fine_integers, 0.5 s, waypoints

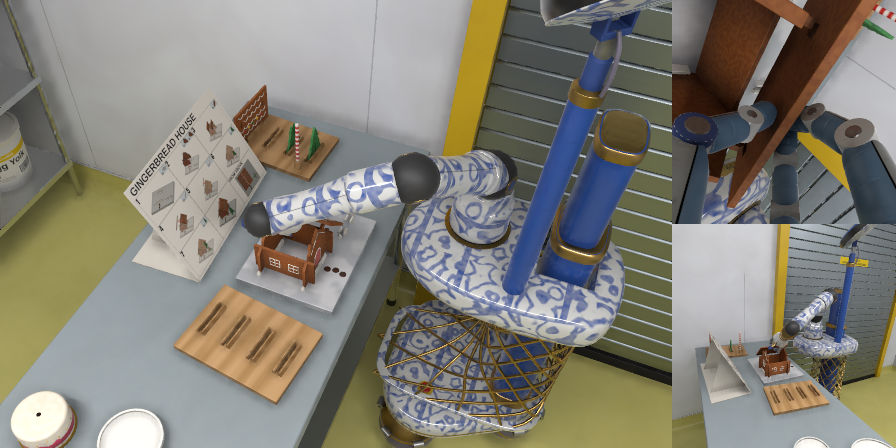R 464 161 167, 2 -75 -66, -2 -66 75, 3, tips 0 -14 146, 6 4 146, -5 4 147. Base. Camera 9 1124 1313, 23 -63 -74, -93 -38 3
46398,16068,16688,22894,-177,325,274,0,-1436,14639,642,383,14633,-487,394,14673,0,0,0

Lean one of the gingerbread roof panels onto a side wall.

46369,16698,15843,22886,-182,314,0,0,-589,14233,-501,-325,13863,725,-422,13838,38,30,3
